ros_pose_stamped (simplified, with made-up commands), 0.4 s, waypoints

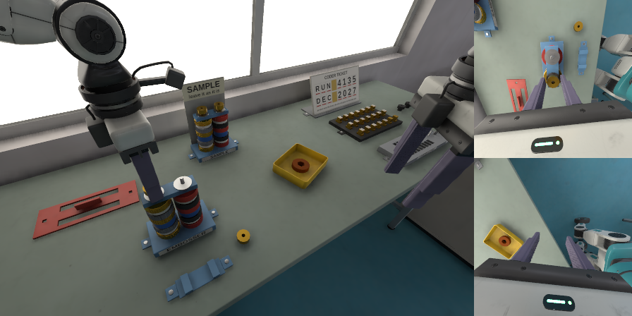R 377 -321 1052, 0 0 -100, -98 21 0, 69. L 428 137 1025, 0 0 -100, -87 -50 0, 39. Base. Head -4 41. Camera 154 -7 1328, 75 -6 -66, -8 -100 0
right_pose: {position: {x: 0.3767, y: -0.3206, z: 1.0520}, orientation: {x: 0.627, y: -0.779, z: 0.000, w: 0.000}}
right_gripper: {position: 0.0694}
left_pose: {position: {x: 0.4276, y: 0.1374, z: 1.0246}, orientation: {x: -0.867, y: 0.499, z: 0.002, w: 0.001}}
left_gripper: {position: 0.0390}
base: {forward: 0.0000, left: 0.0000, turn_left: 0.000}
head: {pan: -0.076, tilt: 0.722}

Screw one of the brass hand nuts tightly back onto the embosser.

right_pose: {position: {x: 0.3768, y: -0.3203, z: 1.0521}, orientation: {x: 0.627, y: -0.779, z: 0.000, w: 0.000}}
left_pose: {position: {x: 0.4273, y: 0.1374, z: 1.0245}, orientation: {x: -0.840, y: 0.542, z: 0.002, w: 0.000}}
left_gripper: {position: 0.0200}
base: {forward: 0.0002, left: 0.0000, turn_left: 0.000}
